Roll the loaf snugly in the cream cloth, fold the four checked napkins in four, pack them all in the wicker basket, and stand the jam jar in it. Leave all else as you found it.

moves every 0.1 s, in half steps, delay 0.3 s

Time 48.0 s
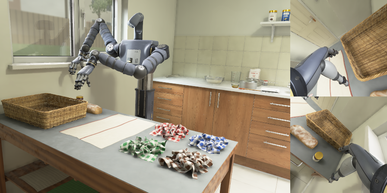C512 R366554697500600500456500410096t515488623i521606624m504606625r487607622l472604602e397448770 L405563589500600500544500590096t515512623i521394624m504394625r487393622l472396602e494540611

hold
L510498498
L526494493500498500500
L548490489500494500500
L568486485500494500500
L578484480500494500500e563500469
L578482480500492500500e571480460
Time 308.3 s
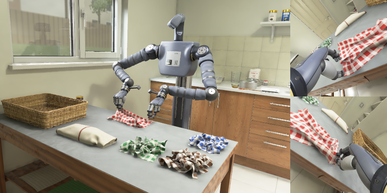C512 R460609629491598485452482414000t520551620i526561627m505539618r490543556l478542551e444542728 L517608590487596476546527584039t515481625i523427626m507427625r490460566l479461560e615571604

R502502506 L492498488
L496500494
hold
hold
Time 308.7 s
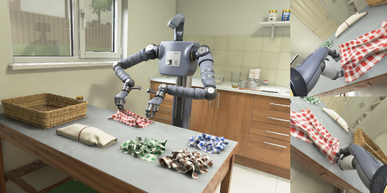C512 R462610631491598485452482414000t520551620i526561627m505539618r490543556l478542551e444542729 L515607586487596476546527584039t515480625i523427626m507427625r490460566l479461560e613569602

R508494506 L498502498
R516488514500502500500e496492502 L494508494
R524480519 L492512492498498502500
R529474523 L492516490
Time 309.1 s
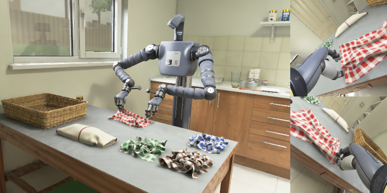C512 R462610631491598485452482414000t520551620i526561627m505539618r490543556l478542551e444542730 L514607586487596476546527584039t515480625i523427626m507427625r490460566l479461560e612569602

R533474527 L492516492
R531478529 L494516494
R531484529 L498514498
R529488527 L500514500
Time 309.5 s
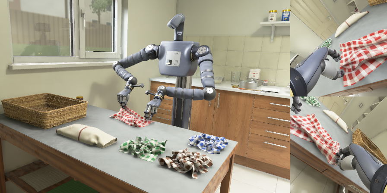C512 R468605636491598485451482415000t520551620i526561627m505539618r490543556l478542551e443540731 L512610584487596475545528585039t515480625i523427626m507427625r490460566l479461560e611570603

R525496525502500500500 L500510500
R518504522 L500508500
R510512514 L502504502
R504516506 L506504506
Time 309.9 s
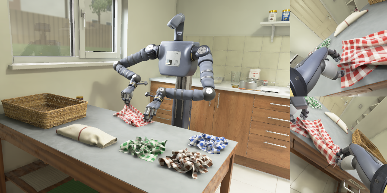C512 R474602642491598485451482415000t520551620i526561627m505539618r490543556l478542551e444540735 L512613583487596475546528584039t515480625i523427626m507427625r490460566l479461560e610570604

R502516500 L508504510t501500500
R500514498 L510502512
R498514498 L512502516t500503500
R498514498 L512502516t500504500e510498500
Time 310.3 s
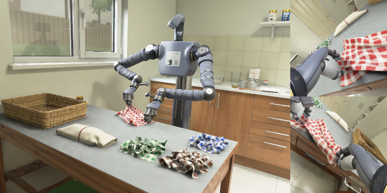C512 R476604644491599485451483415000t520551620i526561627m505539618r490543556l478542551e445541736 L512614584486596475545528584036t515478624i523427626m507427625r490460566l479461560e611571604

R500514498 L512502514
R500514498 L510500514t499506500
R500514498 L510502514
R498512498 L510502514t499505500
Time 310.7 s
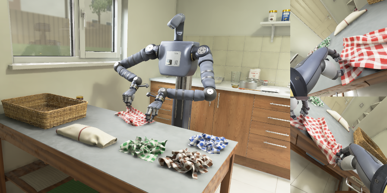C512 R475608644491599485451483415000t520551620i526561627m505539618r490543556l478542551e445542736 L515614587486596475545528584035t516477624i523427626m507427625r490460566l479461560e612571605

R496510496 L510502512t499505501
R492510492 L508500510
R488508486 Lt499505501
R486504482e496496486 Lt499505501
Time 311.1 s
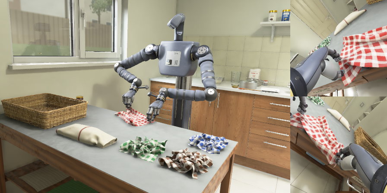C512 R475611644491599486451483414000t520551620i526561627m505539618r490543556l478542551e446544735 L517614590486596475545528585037t515478624i523427626m507427625r490460566l479461560e614571606

R486502480 Lt499505501
R486504482
R486506482
R486504482
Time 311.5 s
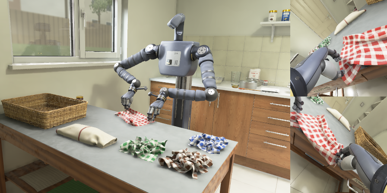C512 R473612641491599485451483414000t520551620i526561627m505539618r490543556l478542551e446544733 L517614591486596475545528585038t515479624i523427626m507427625r490460566l479461560e615572606

R484504482 Lt499506500
R486504482
R490502486
R492502490
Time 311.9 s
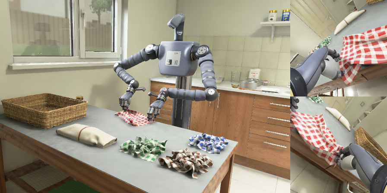C512 R469613637491599486451483414000t520551620i526561627m505539618r490543556l478542551e445544731 L517613591486596475545528585037t515479625i523427626m507427625r490460566l479461560e615572606

hold
Lt499505501
hold
hold
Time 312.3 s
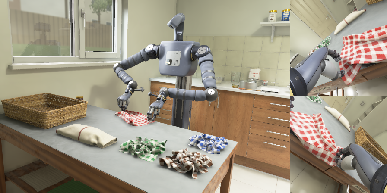C512 R467614634491599486451483415000t520551620i526561627m505539618r490543556l478542551e445544729 L517614591486596475545528585038t515480624i523427626m507427625r490460566l479461560e615572606

R500500500
Rt499518489i494477490m500501500
Rt496496500i497495497m501518506r500498504l501499503 L500500500
R500498500t496468505i500515499m501533508r500496505l501498507 L500494500
R500496502t496459506i502516499m501538509r500499505l500498505 L500488500
R500496502t494455503i501522498m501534504r500500503 L500486498t500502500
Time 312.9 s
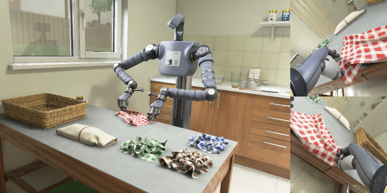C512 R467614634491599485451483414000t519551620i524561627m505539618r490543556l478542551e445544729 L517613591486596475545528585038t515480625i523427626m507427625r490460566l479461560e615572606

Rt498480500i500513499m501521500r500500502l500500502 L500484498500502500500t501497499
R502496500t499495499m500510499r500500502 L500484498t501496499
R502496500498500500500i500501500m500502500r500500502 L500486500
R500494502i500499500m500498500r500500502l501500501 L502486504t500507500i500491500m500491500
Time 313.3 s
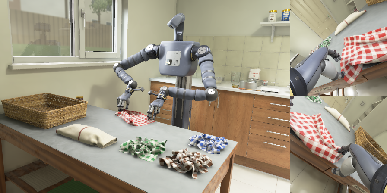C512 R467613634491599485451483415057t515509625i524582625m506580625r490541562l478539557e445544730 L518611591487596475546528584042t514484625i523427626m507427625r490460566l479461560e615571606

R500492504498500500500r500500502 L504486510496502502500t500510500i500489499m500489500
R500486504496500502500 L510488518490506506500
R500480504494500504500l500500501 L515490528486508508500i500496500e524500501
R500478506494500504500 L519490530484508510500
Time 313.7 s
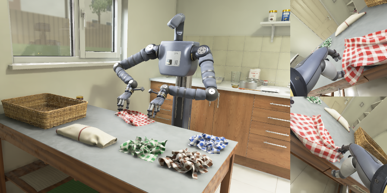C512 R467612634491598484451482415061t514509624i524585625m506585625r490540565l479539559e445544730 L518608591486596475546528584047t515484624i523422626m507422625r490460566l479461560e615571605

R498478506494500504500 L519490530484510510500
R500480508490498504500 L517492532484510508500
R502482512486498506500 L517494530484510510500
R506488520482498508500 L519502528484510512500
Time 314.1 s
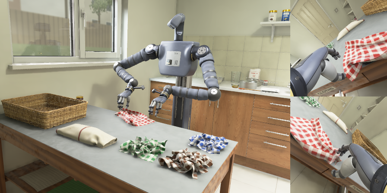C512 R467608635489597481452478415060t514509624i524584625m506585625r490541566l479539560e445543732 L521605596478592467549540578060t515490624i523416626m507416625r490460566l479461560e620571605

R511492526478498512500e509500532 L519506524484508512500
R513496530476498515500e511502534 L516508522486508512500
R513498532474496515500e513504534 L516508522486510512500
R515498532474496513500 L517508524484510512500
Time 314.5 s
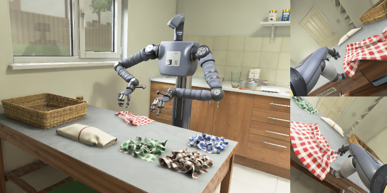C512 R467604638484594470454466418060t514509624i524584625m506585625r490541566l479539560e446542738 L524605602468585458551553568060t515490624i523416626m507416625r490460566l479461560e627571608

R515496530474496513500 L517508524484508512500
R513500528474496513500 L516510520484508512500
R509508524476496513500 L514512516486510510500e512496500
R506516518478496512500 L510516512488510510500
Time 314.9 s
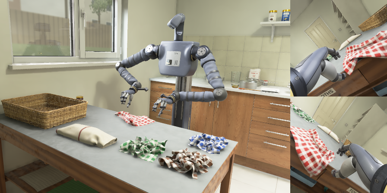C512 R470603644476584452461446425060t514509624i524584625m506585625r490541566l479539560e448542745 L527606607458577451549564558060t515490624i523416626m507416625r490460566l479461560e632571610

R504522514480496510500 L508516506488508512500
R504528512480496508500 L508520504490508510500
R504528510480496508500 L506520504490508510500
R504528510480496508500 L506520504490508510500
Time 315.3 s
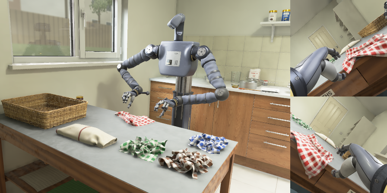C512 R472605649470572438468431435060t514509624i524584625m506585625r490541566l479539560e451545749 L530608610448567447547574548060t515490624i523416626m507416625r490460566l479461560e635571611

R504530510482496508500 L506520504490508512500
R502526508484496508500 L504516504490506510500
R500520508486496506500 L504512504492506508500
R500512506492498504500 L502508502
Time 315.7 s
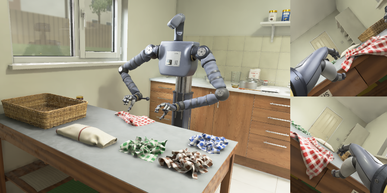C512 R473611651468561427475420445060t514509624i524584625m506585625r490541566l479539560e454551748 L531612611440559446544581540060t515490624i523416626m507416625r490460566l479461560e636571612

hold
L500500500
R500500498500500500500
hold
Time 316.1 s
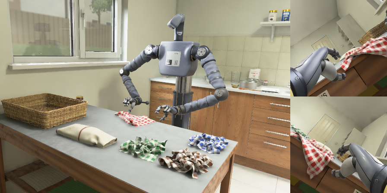C512 R473614652467553422480415451060t514509624i524584625m506585625r490541566l479539560e457555747 L531614611435553445541585534060t515490624i523416626m507416625r490460566l479461560e635572613

R500500500
R500496498502500498500 L498502498
R500488492506502498500 L494508492
R498480486510502496500 L488512486
R498472480516502494500 L484518482
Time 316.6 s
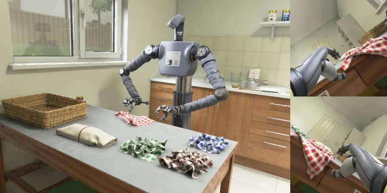C512 R473614652467553422480415451060t514509624i524584625m506585625r490541566l479539560e457555747 L531614611435553445541585534060t515490624i523416626m507416625r490460566l479461560e635572613

R497468476518502492500 L482522480
R499466476518502492500 L480522478
R497468474518504492500e482478492 L480520480
R497472470520504492500 L482514480498500500500
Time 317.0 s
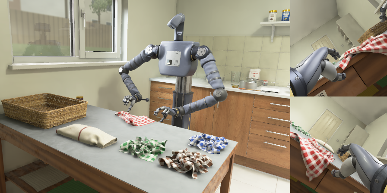C512 R473610648468561427475421444060t514509624i524584625m506585625r490541566l479539560e455552747 L528618608435553445541585534060t515490624i523416626m507416625r490460566l479461560e633573613

R493480464520502492500 L484508482
R491486460520502492500 L484502484
R491488458520502490500 L484500484
R491488456522502490500 L484498486
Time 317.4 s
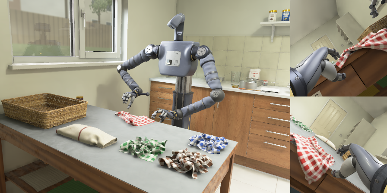C512 R472604643471573438469431434060t514509624i524584625m506585625r490541566l479539560e451548746 L524621604435552445540585534060t515490624i523416626m507416625r490460566l479461560e629574613

R489492458520504490500 L486496488
R491494462518504492500 L488492490
R491498466516504492500 L494486494e496494490
R491502468512504494500 L498480498e502492490
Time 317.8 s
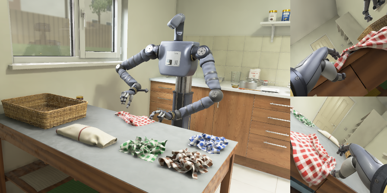C512 R470602634476583450463445425060t514509624i524584625m506585625r490541566l479539560e449547741 L521621601435553445540585534060t515490624i523416626m507416625r490460566l479461560e626574612

R489504472512504494500 L500480500e506492492
R489504472512504494500 L500478502
R489504474510506496500 L502482502
R494504480506504496500 L502486500
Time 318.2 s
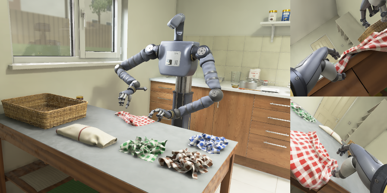C512 R468602627479589460458455421060t514509624i524584625m506585625r490541566l479539560e448547733 L519618600435553445540585534060t515490624i523416626m507416625r490460566l479461560e625573610

R496502488504502498500 L500490500
hold
hold
hold
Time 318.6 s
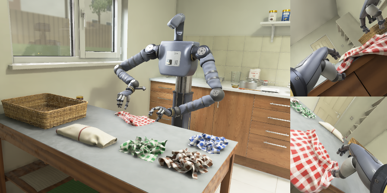C512 R466603622482592467454462420060t514509624i524584625m506585625r490541566l479539560e447548727 L520614600435553445540585534060t515490624i523416626m507416625r490460566l479461560e627572609

Lt500493500i500504500m500505500
L502502502
Li500504500m500505500
L504504502t500496500i500505500m500505500
L504504502t500497500i500505500m500505500
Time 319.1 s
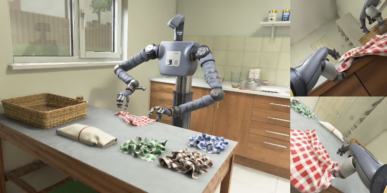C512 R466603622482593467454462419060t514509624i524584625m506585625r490541566l479539560e447548726 L519614600435553445540585534054t515487624i523418626m507418625r490460566l479461560e627572609

L504504504t500497500i500505500m500505500
Lt500497500i500506500m500505500
L502504504t500496500i500506500m500505500
L504504504i500506500m500505500
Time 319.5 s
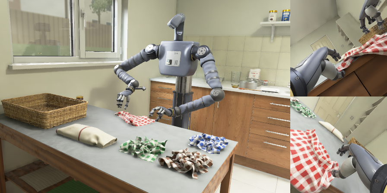C512 R466603622482593467454462419060t514509624i524584625m506585625r490541566l479539560e447548726 L520615600435553445540585534043t515482624i523424626m507425625r490460566l479461560e627572609

L504504504502498500500t500496500i500506500m500505500
L504502502t500496500i500506500m500505500
L502502502500500500500t500496500i500506500m500505500
L504504502t500496500i500506500m500505500
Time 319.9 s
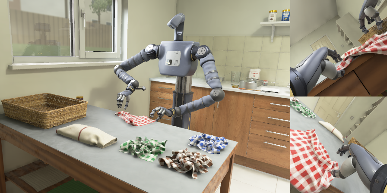C512 R466603622482593467454462419060t514509624i524584625m506585625r490541566l479539560e447548726 L521616601435553445540585534032t515478624i523431626m507431625r490460566l479461560e628572610

L504504502t500496500i500506500m500505500
L504504502t500496500i500506500m500505500
L502502504t500495500i500507500m500505500
L502502504t500495500i500507499m500505500
